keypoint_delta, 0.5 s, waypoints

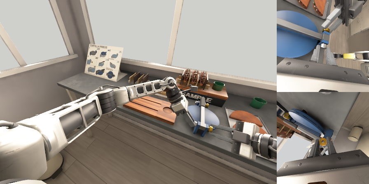R 322 379 265, -47 50 73, -35 65 -67, 24. L 248 379 308, 54 69 -48, -46 -24 -86, 20. Base. Head 24 34. Camera 438, 0 56 83, 100 0 0

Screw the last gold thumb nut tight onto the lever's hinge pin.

R532482558433566375445502399 L465515438573502635562443615 B500500500
